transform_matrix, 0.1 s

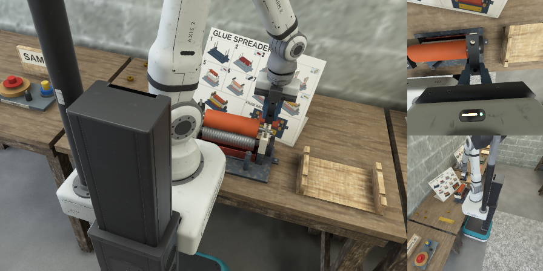R 281 -211 202, 1 0 -100, 3 -100 0, 21. Base. Camera -502 -229 794, 72 19 -67, 31 -95 6
matrix: 1.000 0.030 0.009 0.281 0.030 -1.000 0.001 -0.211 0.009 0.000 -1.000 0.202; gripper: 0.021
base: 0.000 0.000 0.000

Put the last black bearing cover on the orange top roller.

matrix: 0.999 0.031 0.009 0.281 0.031 -1.000 -0.001 -0.211 0.009 0.001 -1.000 0.188; gripper: 0.010
